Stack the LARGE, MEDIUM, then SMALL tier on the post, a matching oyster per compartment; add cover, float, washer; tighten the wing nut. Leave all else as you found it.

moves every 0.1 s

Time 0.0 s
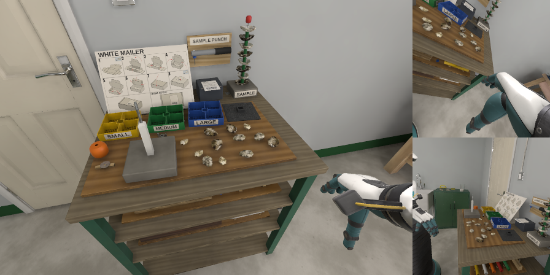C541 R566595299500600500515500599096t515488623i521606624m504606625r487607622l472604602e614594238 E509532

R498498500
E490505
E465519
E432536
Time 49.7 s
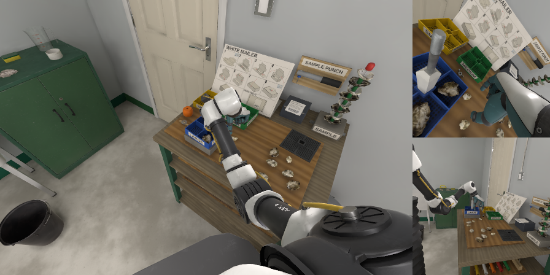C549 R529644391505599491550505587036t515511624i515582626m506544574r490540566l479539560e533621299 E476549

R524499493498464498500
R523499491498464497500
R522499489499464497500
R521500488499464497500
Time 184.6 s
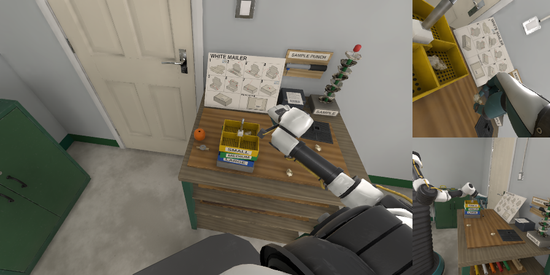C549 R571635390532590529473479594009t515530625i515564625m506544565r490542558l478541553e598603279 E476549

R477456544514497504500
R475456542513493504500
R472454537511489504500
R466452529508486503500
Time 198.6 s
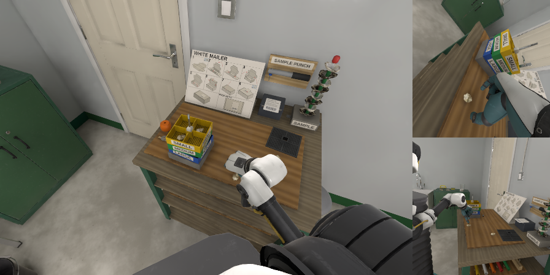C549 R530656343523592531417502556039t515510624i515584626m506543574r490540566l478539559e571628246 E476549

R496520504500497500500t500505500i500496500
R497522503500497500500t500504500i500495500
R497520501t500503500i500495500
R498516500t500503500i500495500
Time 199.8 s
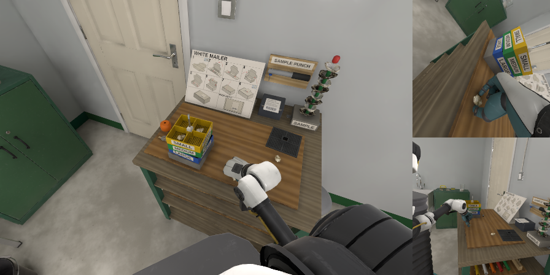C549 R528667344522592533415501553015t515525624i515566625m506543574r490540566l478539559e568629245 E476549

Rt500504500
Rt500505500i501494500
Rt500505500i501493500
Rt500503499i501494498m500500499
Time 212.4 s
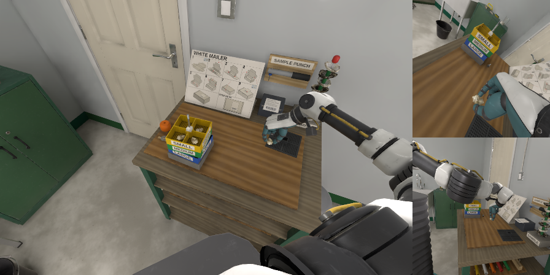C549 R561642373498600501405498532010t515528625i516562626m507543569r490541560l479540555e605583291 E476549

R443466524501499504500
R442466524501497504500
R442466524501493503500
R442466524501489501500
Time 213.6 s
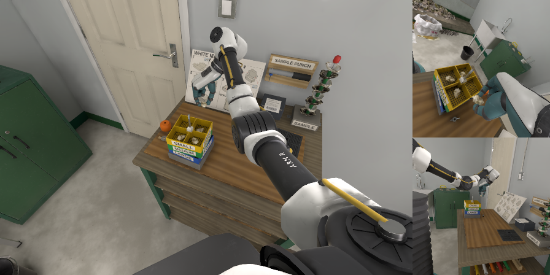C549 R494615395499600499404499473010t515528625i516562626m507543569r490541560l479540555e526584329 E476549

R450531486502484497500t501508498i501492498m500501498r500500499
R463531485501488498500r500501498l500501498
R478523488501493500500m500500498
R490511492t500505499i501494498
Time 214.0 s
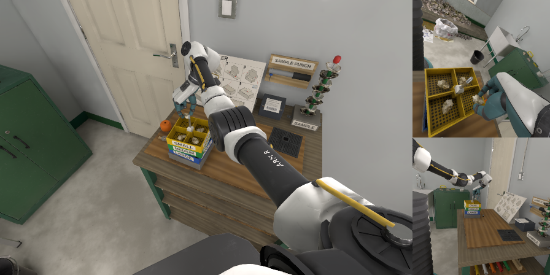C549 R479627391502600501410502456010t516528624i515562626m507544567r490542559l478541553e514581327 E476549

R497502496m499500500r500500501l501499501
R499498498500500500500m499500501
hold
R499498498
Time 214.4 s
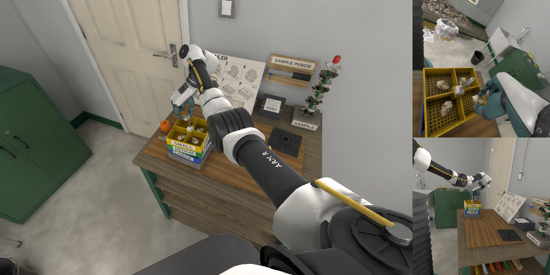C549 R477628390501600501410502456010t516528624i516562626m506544567r490542560l479540554e513581327 E476549

hold
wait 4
R500498498
hold
hold
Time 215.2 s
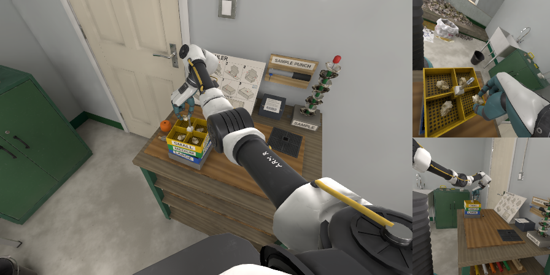C549 R478628390501600501410502456010t516528624i516562626m506544567r490542560l479540554e514581327 E476549

R501503496
R502508496
R502513496
R501514497
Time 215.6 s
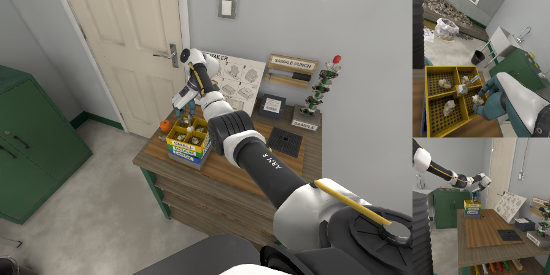C549 R478631390501600501410502456010t516528624i516562626m506544567r490542560l479540554e514583326 E476549

R500515497
R500514497
R500512497
R500509498
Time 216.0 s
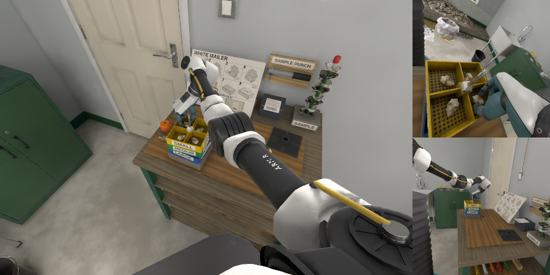C549 R479637389501600501410502456010t516528624i516562626m506544567r490542560l479540554e514584326 E476549

R499505498
hold
hold
hold
Rt500504499i500495499m500500501
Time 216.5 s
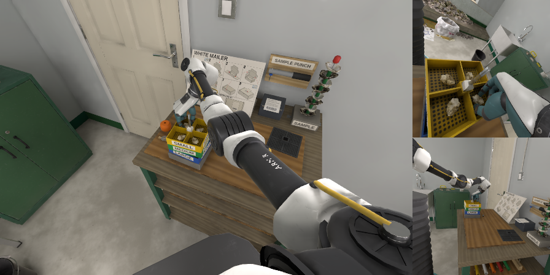C549 R478638389501600501410502456010t516528624i516562626m506544567r490542560l479540554e514583326 E476549

Rt500501500i500498500
R500498498t500499500i500501500m500500499
Rt500497500i500503500m500500499
Rt500495500i500505500
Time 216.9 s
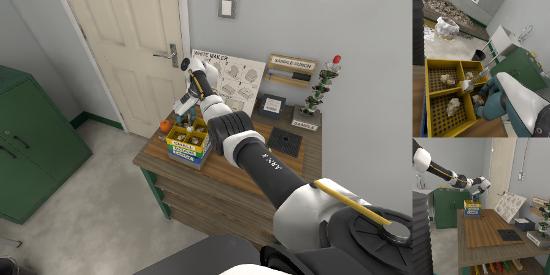C549 R478638389501600501410502456013t516526625i516564626m506544567r490542560l479540554e514583326 E476549

Rt500492500i500510500m500500502r500500502l500500502
Rt500496500i500509499r500500503l500499503
Ri499508499m500500502r499500503l500498503
Rt499500500i499502500m500500505l500499503
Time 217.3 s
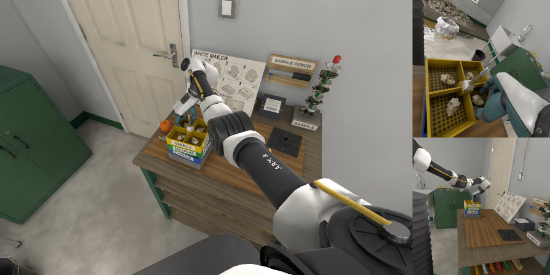C549 R478638389501600501410502456022t516522625i515573625m506544569r490542563l479539557e514584326 E476549

Rm500500505r500500502
Rm500500502
Rt498499500i500499500m500500502
Rr500499501l500500501
Ri500498500
Rr500499501
R500497498r500499501
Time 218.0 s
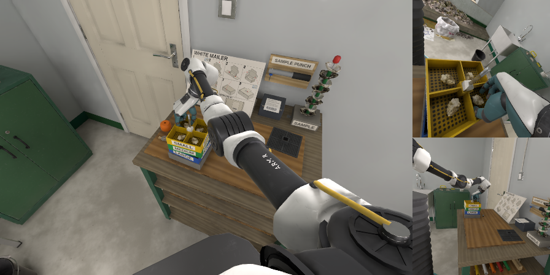C549 R478638389501600501410502456021t515522625i515573626m506543574r490541565l478539560e514584326 E476549

R500495498
R500487499
R500479499
R499474499
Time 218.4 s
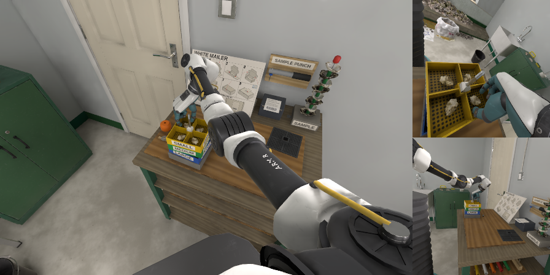C549 R478634390501600501410502456022t514521625i515572626m506543574r490540566l478539560e514584326 E476549

R498476499t501500500
R498484499
hold
R499497498
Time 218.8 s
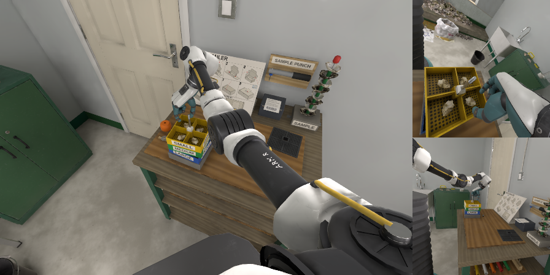C549 R478629390501600501410502456022t515521625i515572626m506543574r490540566l478539560e514582327 E476549

hold
R500498498
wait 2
Rt500499500i500502500m500500501
Rt500492501i501510501m499501512
Rt500480501i503521501m498513533
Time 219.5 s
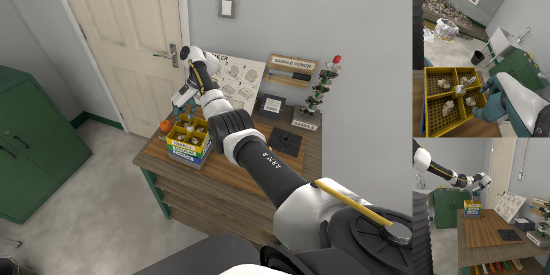C549 R478629390501600501410502456025t515520625i515576626m506543577r490540566l478539560e514582327 E476549

Rt500472499i507526499m498541547
Rt500474497i506520498m499555538
Ri506514497m502549518
Rm502528503
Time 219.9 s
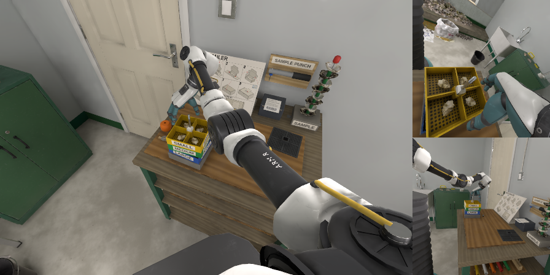C549 R478629390501600501410502456094t515490623i522603625m505594626r490540566l478539560e514582327 E476549

Rm502512499
hold
Rt500504501i500497501m500498500
R502488498500503500500t500518501i500483501m500487500
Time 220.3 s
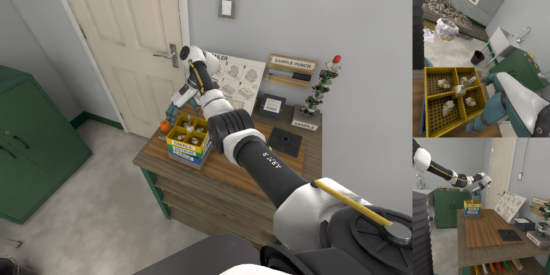C549 R478629390501600501410502456096t515488623i524606624m506606625r490540566l478539560e514582327 E476549

R506475498500508500500t500517501
R518469497500514500500t500514500i500487500m500488500
R533472495500519501500t500505500i500495500m500495500
R548484494500524501500m500495500
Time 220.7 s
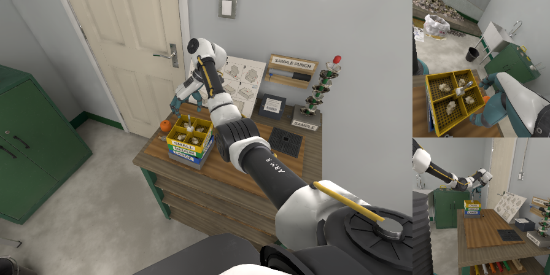C549 R484620390501600501404501470068t515506624i524588625m506591625r490540566l478539560e521590325 E476549

R557496494499530502500m500496500
R559506494499533502500
R557510495499534502500
R552512495500534502500
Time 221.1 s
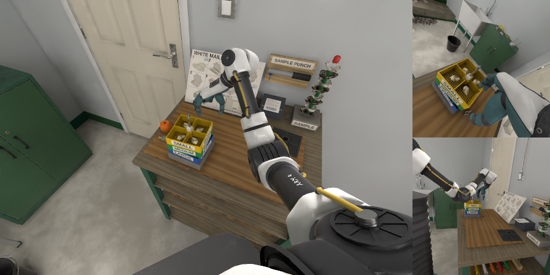C549 R503620388499600500400499506066t515507624i524587625m506587625r490540566l478539560e544605317 E476549

R548512496500534501500
R546513497501534501500
R545513498501534501500
R545515499501535501500
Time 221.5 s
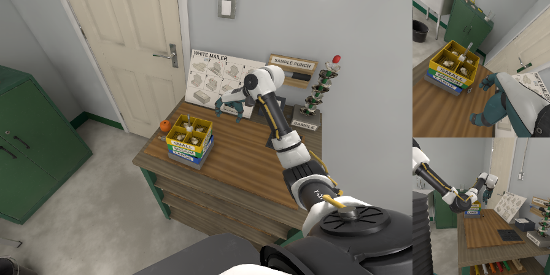C549 R524626388497600502416497553065t515507624i524587625m506587625r490540566l478539560e567610305 E476549

R544515499500535500500
R543515500500534500500
R543515501500534500500
R544517501500535500500
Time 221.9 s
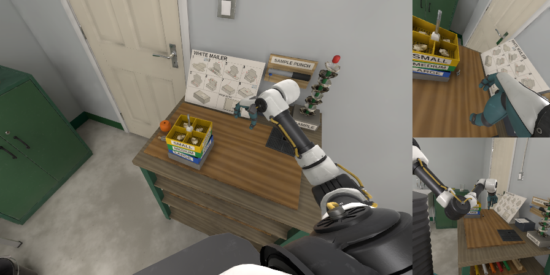C549 R538631388498600503443496582065t515507624i524587625m506587625r490540566l478539560e582609295 E476549

R544517502499535499500
R545519502499535499500
R547519503499534499500
R550522503499534499500
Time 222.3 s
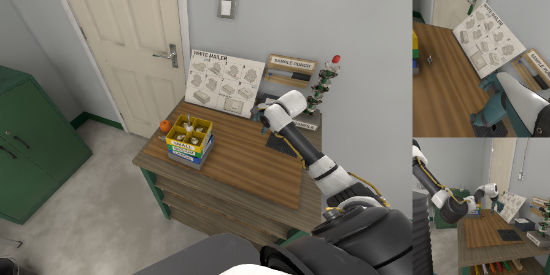C549 R556639389499600503485497599065t515507624i524587625m506587625r490540566l478539560e588608289 E476549

R554522504498535500500
R556525504498533500500
R559525505499531500500
R554523504499524500500
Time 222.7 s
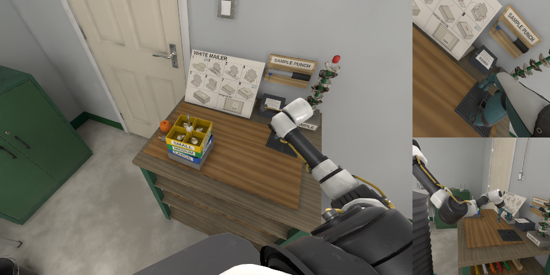C549 R580649391500600500533500594065t515507624i524587625m506587625r490540566l478539560e589608288 E476549

R545518503500516500500
R529511501500508499500
R513505500
hold
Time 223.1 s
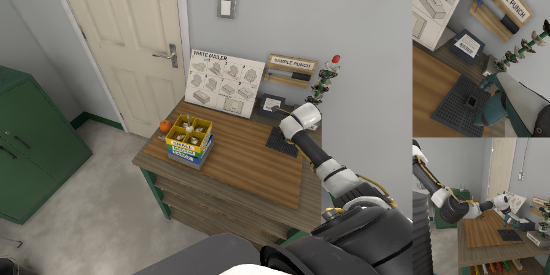C549 R593655392500600500547500588065t515507624i524587625m506587625r490540566l478539560e589607289 E476549

hold
hold
R499498499
hold
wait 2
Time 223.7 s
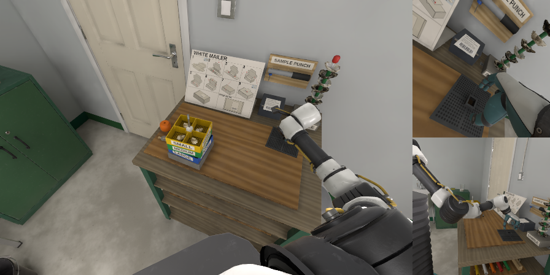C549 R593655392500600500547500588065t515507624i524587625m506587625r490540566l478539560e589607289 E476549

hold
hold
R498498500
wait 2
R499499500
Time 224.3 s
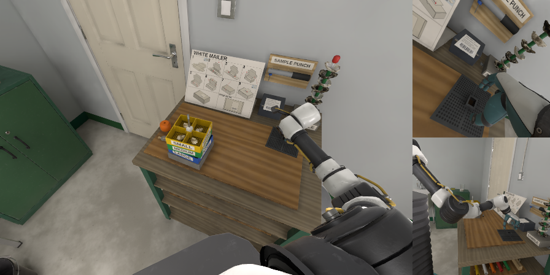C549 R592655392500600500547500588065t515507624i524587625m506587625r490540566l478539560e589607289 E476549

hold
hold
R499504500t500505500i500495500m500495500
R498511500
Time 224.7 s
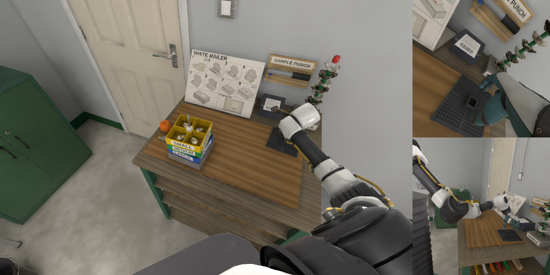C549 R592656392500600500547500588064t515507624i524586625m506586625r490540566l478539560e588607289 E476549

R498518500t500505500i500495500m500495500
R499520500t500505500i500495500m500495500
R499518499t500504500i500495500m500495500
R499513499t500504500i500495500m500495500
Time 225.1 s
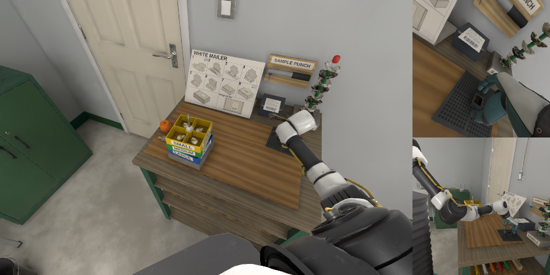C549 R592664393500600500547500588049t515514624i524578625m506579625r490540566l478539560e584611289 E476549

R499506499t500504500i500495500m500495500
Rt500504500i500495500m500495500
Rt500504500i500495500m500495500
Rt500504500i500495500m500495500
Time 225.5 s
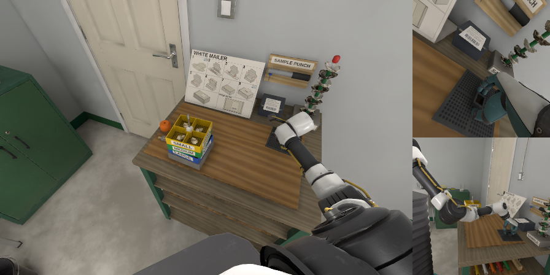C549 R592665393500600500547500588039t515519624i524572625m506573625r490540566l478539560e583612289 E476549

Rt500504500i500495500m500495500
Rt500504500i500495500m500495500
Rt500504500i500495500m500495500
Rt500504500i500495500m500495500
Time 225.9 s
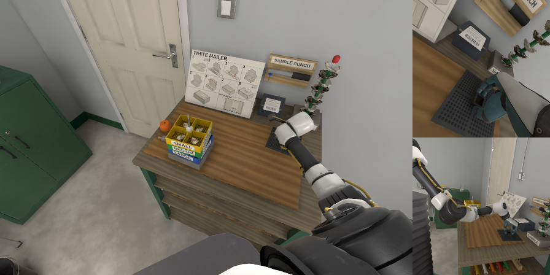C549 R592665393500600500547500588029t515522624i524567626m506567625r490540566l478539560e583612289 E476549

Rt500499500i500495500m500495500
R499499499t500505499i500498499m500498499
Rt501514497i499495498m500496498r500500498l501501498
Rt502523494i499493497m500493496r500500497
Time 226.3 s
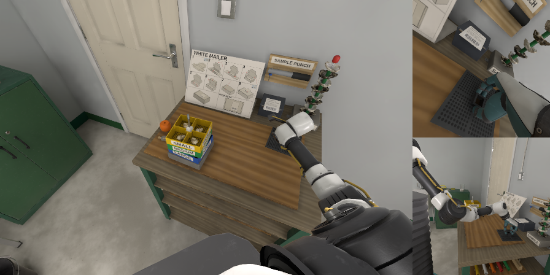C549 R592665393500600500547500588027t515523624i524565625m506565625r490540566l478539559e583612289 E476549

Rt502523494i499491497m500492496l501501497
Ri499489497m500490496r500500497
Rr500500497l501500498
R499493499i498489497r500500497l500500498
R499485499r500500497l500500498
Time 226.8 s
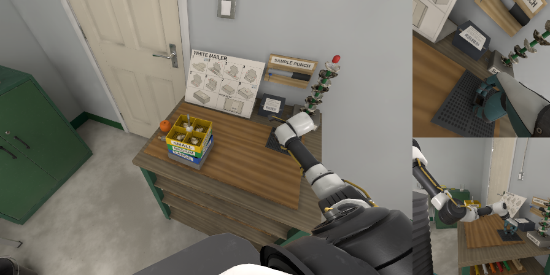C549 R592665393500600500547500588026t515524624i524565625m507566625r490540561l479540556e583612289 E476549

R499477500
R500475499r500501497l500501498
R500478499
R499487499
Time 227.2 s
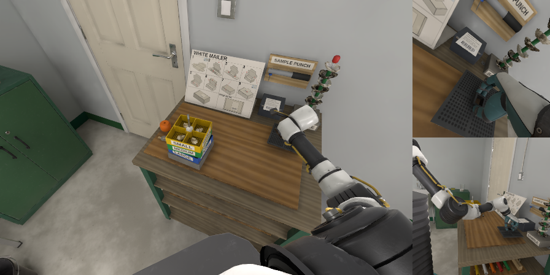C549 R592658393500600500547500588026t515524624i524565625m507565625r490540558l479540553e587608289 E476549

Rr499501498l500501498
hold
hold
Rr500502499 B500501501
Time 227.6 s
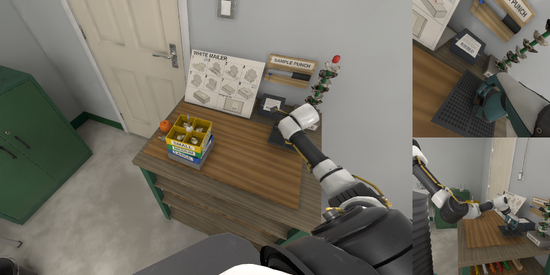C549 R592656393500600500547500588026t515524624i524565625m507565625r490541556l478542551e588608289 E476549

B504507511
B510519528
B515530545
B518537553
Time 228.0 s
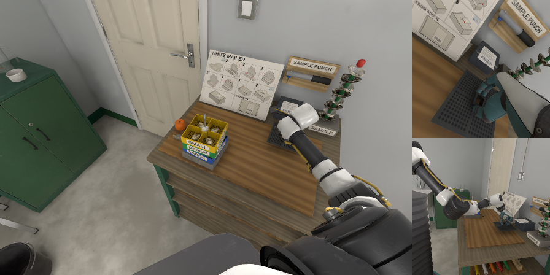C549 R590657393500600500547500588026t515524624i524565625m507565625r490543556l478542551e588608287 E476549

B517535551
B514527539
B507514521
hold
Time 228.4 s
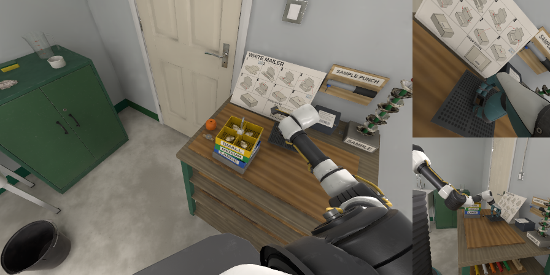C549 R595656392501600500547499588026t515524624i524565625m507565625r490543556l478542551e592608288 E476549

hold
hold
hold
hold
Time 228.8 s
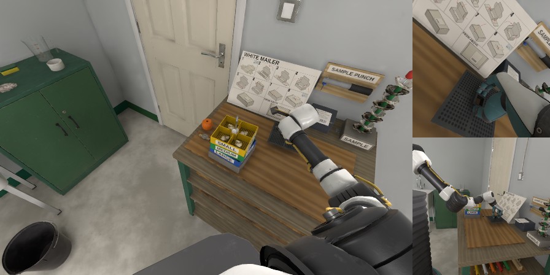C549 R591657393500600500547500588026t515524624i524565625m507565625r490543556l478542551e586608289 E476549

hold
Rt503521494m499490497
hold
hold
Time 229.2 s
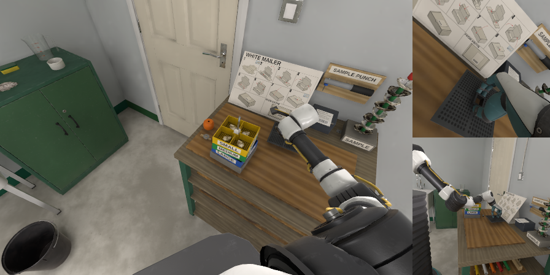C549 R592657393500600500547500588026t516524624i524565625m507565625r490543556l478542551e588608289 E476549

hold
R499497499
R495494501500499500500
R487484506500495500500
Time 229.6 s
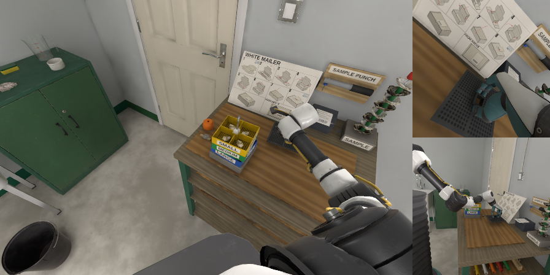C549 R592656393500600500546500589026t516524624i524565625m506565625r490543556l478542551e587608289 E476549

R477472513499490500500
R467459519498483501500
R460451523497477501500
R458447525497472501500
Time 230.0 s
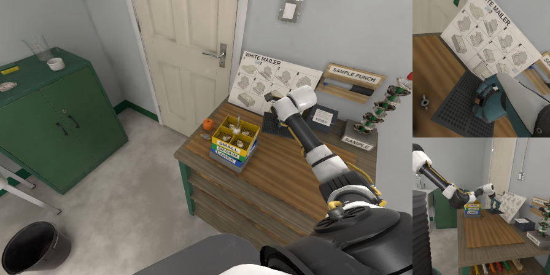C549 R579641400500600497524503597026t516524624i524565625m506565625r490543556l478542551e584606297 E476549

R456446525497468501500
R456447522497465500500
R455448517497464500500
R453450509499464500500
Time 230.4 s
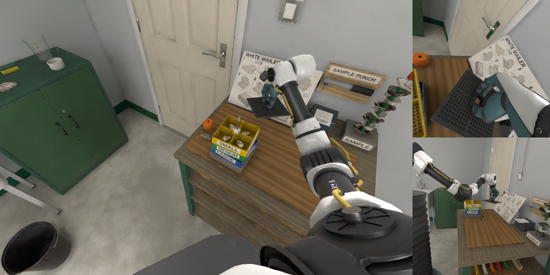C549 R563622408502600493479507598026t516524624i524565625m506565625r490543556l478542551e573600311 E476549

R452453498500465500500
R453460484502467501500
R455466472502469501500
R459476461503472502500
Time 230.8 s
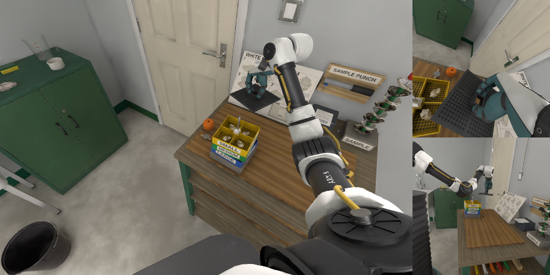C549 R545608402503600496440505580026t516524624i524565625m506565625r490543556l478542551e568596317 E476549

R462483451503474503500
R465491443502476503500
R469496441501481502500
R475500447500488502500
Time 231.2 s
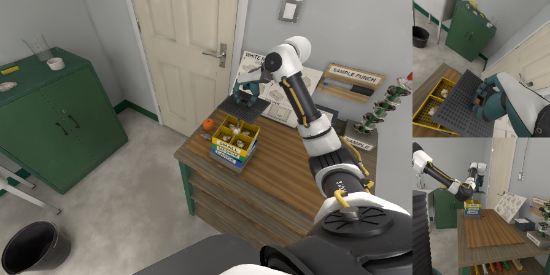C549 R532604383501600501420501560026t516524624i524565625m506565625r490543556l478542551e578599310 E476549

R481501460
R489501477
hold
hold
